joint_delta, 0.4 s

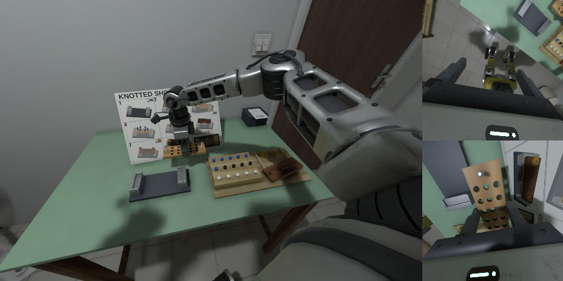R joints 102 28 -117 78 -75 72 -25, 525 -167 92, 0 0 -100, 94 -34 0, 58. L joints 153 40 -110 107 -39 100 -117, 304 156 407, 0 0 -100, 0 -100 0, 110. Torso joints 387. Base. Head -31 39. Camera 114 -44 471, 67 -40 -63, -52 -86 0

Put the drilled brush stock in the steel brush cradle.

R473386526411511512531490 B500500500
